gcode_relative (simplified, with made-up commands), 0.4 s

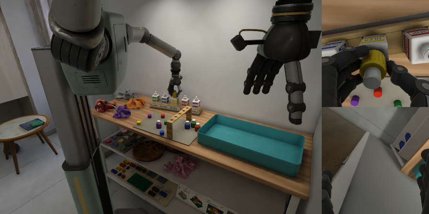R 516 -383 511, 0 0 -100, 0 100 0, 126, tips 0 -75 145, 23 74 147, 0 74 147, -23 74 147. L 378 676 137, -3 3 -100, 76 -65 -4, 30, tips 0 22 145, 23 -18 146, 0 -26 147, -23 -18 146. Base. Camera 289 -753 670, -2 91 -41, 100 0 -5

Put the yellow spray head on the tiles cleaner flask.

T2 G91 G1 X-0.8 Y-0.8 Z-0.3 A0.1 B0.1 C-15.8 S29.5
T2 M100 (thumb) 0.0 4.7 1.1
T2 M100 (index) 0.0 -1.1 0.1
T2 M100 (middle) 0.0 -9.2 2.5
T2 M100 (ring) 0.0 -0.9 -0.1
